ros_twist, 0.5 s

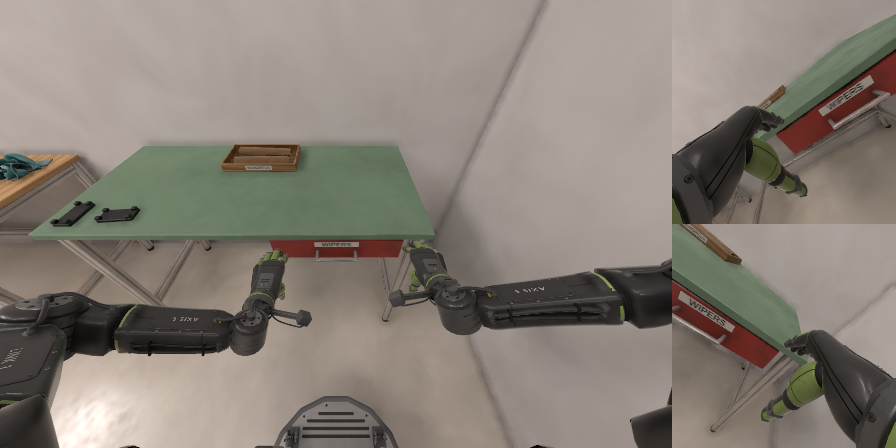R 452 -204 895, 41 0 -91, 91 -1 41, 96, tips 15 -12 123, 21 106 124, 4 106 125, -12 106 122, -28 104 102. L 453 151 861, 53 1 -85, -85 1 -53, 96, tips 15 12 123, 21 -103 125, 4 -106 126, -12 -106 122, -28 -104 102. Base. Head 0 45. Camera 104 0 1419, 71 0 -71, 0 -100 0

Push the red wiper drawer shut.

finished: true
